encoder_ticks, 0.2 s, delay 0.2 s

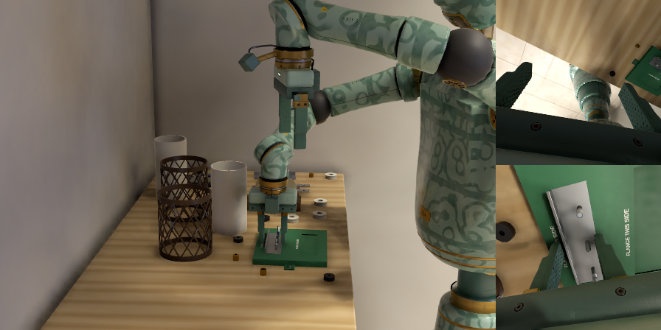R joints 75 28 -91 88 -136 96 -42, 474 -128 929, 0 -1 -100, -97 26 0, 40. L joints 126 36 -107 75 157 -123 80, 517 253 1280, 0 0 -100, 0 -100 0, 110. Torso joints 413. Base. Camera 802 1509 1593, -15 -95 -28, -99 16 0
2901,2365,1009,3052,502,3141,1571,40,3487,2458,826,2905,3836,647,2958,110,413,0,0,2048

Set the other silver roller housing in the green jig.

2968,2403,1018,3116,531,3202,1569,52,3487,2458,826,2906,3836,648,2959,110,413,0,0,2048
